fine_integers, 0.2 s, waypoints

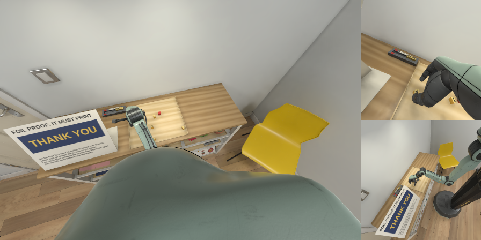R 613 138 79, 4 29 -96, 99 -11 1, 26, tips 19 25 149, 19 88 150, 8 52 90, -13 48 80. Base. Camera 94 -24 791, 49 -18 -85, -35 -94 0
61348,13763,7890,-21829,-19593,-3318,2628,1938,2464,14904,1934,8777,15022,792,5227,8954,-1349,4820,7974,0,0,0

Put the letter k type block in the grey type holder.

61233,13816,7712,-23026,-17767,-4117,2608,1948,2455,14906,1944,8803,15019,780,5249,8989,-1329,4800,7967,-2,0,-3
